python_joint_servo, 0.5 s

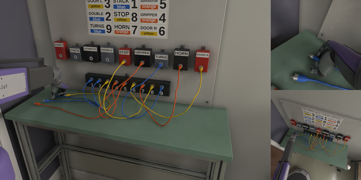R joints -32 74 222 14 -38 8, 683 471 796, -17 27 -95, 92 38 -6, 6, tips 17 30 104, 18 65 104, 6 36 86, -9 31 78, -18 32 70. Torso joints 684. Base. Camera -23 -525 1367, 76 49 -42, 53 -85 -1
arm.servo_j([-0.565, 1.288, 0.222, 0.244, -0.658, 0.145])
arm.gripper.move(0.006)
arm.move_thumb(0.017, 0.030, 0.104)
arm.move_index(0.018, 0.065, 0.104)
arm.move_middle(0.006, 0.036, 0.086)
arm.move_ring(-0.009, 0.031, 0.078)
arm.move_little(-0.018, 0.032, 0.070)
torso.move(0.684)
base.move(0.000, 0.000, 0.000)

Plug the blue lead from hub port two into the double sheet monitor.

arm.servo_j([-0.566, 1.285, 0.222, 0.245, -0.661, 0.145])
arm.gripper.move(0.000)
arm.move_thumb(0.017, 0.034, 0.104)
arm.move_index(0.018, 0.061, 0.105)
arm.move_ring(-0.009, 0.031, 0.077)
arm.move_little(-0.018, 0.032, 0.071)
